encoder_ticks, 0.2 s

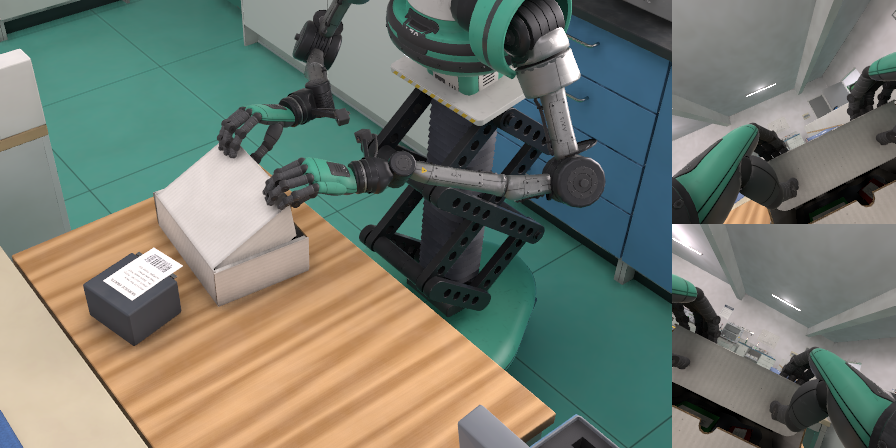R joints 19 28 -49 122 -53 -53 81, 522 -34 142, 79 17 -59, 60 -7 79, 32, tips 16 26 124, 21 71 125, 4 73 125, -12 75 122, -27 71 109. L joints 4 35 -21 124 -27 -19 65, 538 114 142, 73 -36 -58, -60 6 -80, 33, tips 16 -24 124, 21 -72 125, 4 -72 125, -13 -80 121, -28 -71 109. Torso joints 209. Base. Camera 1238 1214 1144, -47 -62 -63, -80 60 0
2265,2372,1492,3440,1450,1443,2968,32,16,26,124,21,71,125,4,73,125,-12,75,122,-27,71,109,2095,2444,1808,3454,1746,1828,2784,33,16,-24,124,21,-72,125,4,-72,125,-13,-80,121,-28,-71,109,209,0,0,2048

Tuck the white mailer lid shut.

2238,2373,1481,3409,1340,1468,3046,16,15,30,123,21,68,125,4,71,125,-12,75,122,-28,70,109,2036,2360,1854,3424,1660,1923,2781,17,15,-28,124,21,-70,125,4,-70,125,-13,-79,121,-28,-71,109,209,0,0,2048
